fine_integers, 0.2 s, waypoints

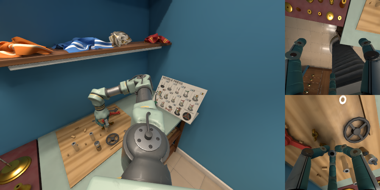R 346 -544 84, 0 0 -100, 18 98 0, 16, tips 0 -17 146, 14 8 146, -13 8 145. L 452 -29 325, 0 0 -100, 0 -100 0, 142, tips 0 82 147, 71 -41 147, -71 -41 147. Base. Head -84 32. Camera 35 -93 635, 9 -84 -53, -99 -10 0
34569,-54374,8376,-2818,-31273,29,1565,0,-1650,14571,1377,781,14553,-1299,777,14534,45158,-2904,32508,-31399,-21,43,14210,0,8200,14657,7109,-4104,14653,-7110,-4103,14653,0,0,0,-14658,5597

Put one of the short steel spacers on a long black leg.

34561,-54386,10198,-2836,-31273,31,66,0,-651,14134,-23,-33,13763,80,12,13785,45129,-2892,32521,-31401,-22,41,14210,0,8202,14656,7110,-4105,14652,-7110,-4103,14653,11,-3,-4,-14656,5598
